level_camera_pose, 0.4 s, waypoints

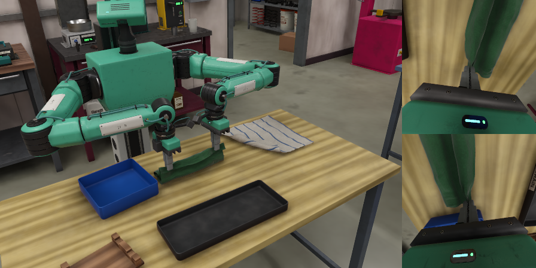R -140 662 995, 0 100 0, 57 -1 -82, 2. L 27 653 1101, 1 100 -1, -58 1 81, 2. Base. Camera 736, -2 48 88, 100 4 0
R465665499500600500557499418002 L507663525501600499442501581002 B500500500

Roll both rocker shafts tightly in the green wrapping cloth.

R458660512500600500557500418000 L498657539500600499442501581000
